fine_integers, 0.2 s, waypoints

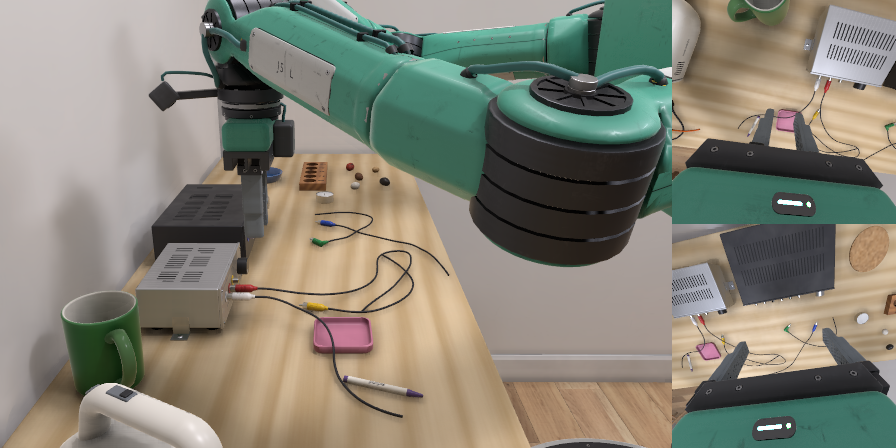R 670 -179 1024, 0 0 -100, 0 -100 0, 110. L 649 179 955, 0 0 -100, 1 -100 0, 30. Camera 555 826 1188, 0 -94 -34, -100 0 0
66970,-17879,102415,31395,13,-23,11000,64867,17915,95497,-31404,-80,-17,2997

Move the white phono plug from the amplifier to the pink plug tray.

66965,-17893,102415,31403,12,-10,11000,66692,13413,92995,-31403,-78,-138,2997
